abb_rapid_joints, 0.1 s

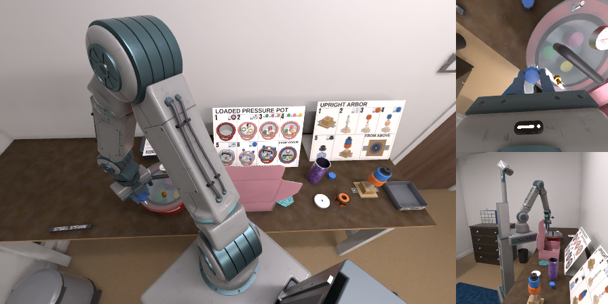R joints 10 25 22 131 -20 26 -154, 441 61 170, 1 1 -100, 3 -100 -1, 31. Torso joints 592. Base. Head -47 50. Camera -7 94 822, 43 -47 -77, -73 -68 1
MoveAbsJ [10.2,25.2,21.9,130.9,-20.3,25.8,-153.7], vmax, fine, tool0;
g_MoveTo 31.2;
Set_torso [592.3];
Set_base [0.0,0.0,0.0];
Set_head [-46.9,50.0];

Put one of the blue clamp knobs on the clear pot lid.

MoveAbsJ [9.4,26.1,21.0,131.1,-21.3,24.5,-152.8], vmax, fine, tool0;
g_MoveTo 0.0;
Set_base [-0.1,0.0,0.0];
